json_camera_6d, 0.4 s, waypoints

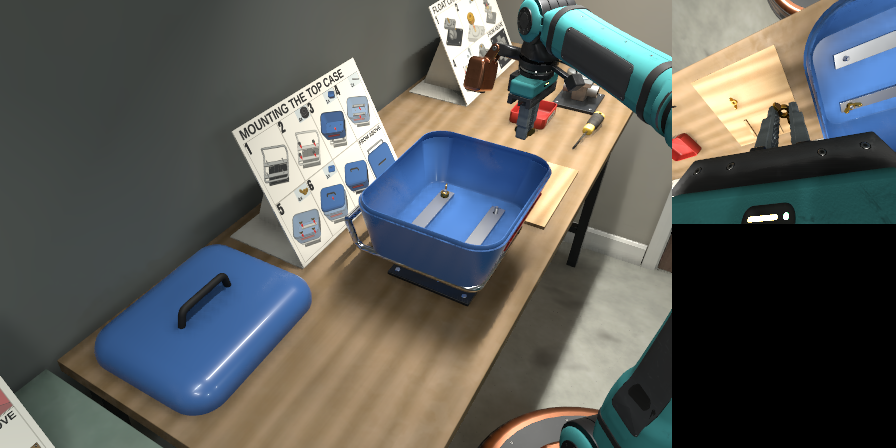R 378 -187 1212, 1 80 60, -65 46 -60, 15. Camera 786, 0 -80 -60
{"arm": {"position": [0.378, -0.187, 1.212], "rotation": [0.756, 0.389, -0.527, -0.655, 0.460, -0.600], "gripper": 0.015}}

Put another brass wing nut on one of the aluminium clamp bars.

{"arm": {"position": [0.330, -0.124, 1.153], "rotation": [0.926, 0.220, -0.306, -0.377, 0.557, -0.740], "gripper": 0.008}}
